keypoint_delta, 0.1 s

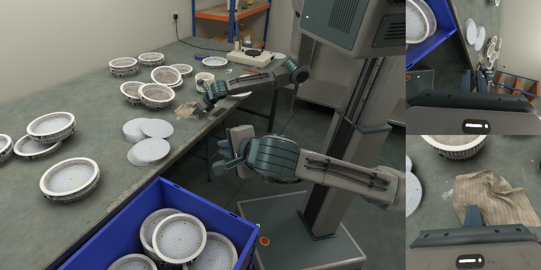R -41 644 1072, -53 77 36, 56 0 83, 0. L 51 409 503, -39 51 77, -20 -86 47, 12. Camera 1412, 0 59 81, 100 1 0

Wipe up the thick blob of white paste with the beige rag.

R504477504500500500500500500 L500500501499500499499500499
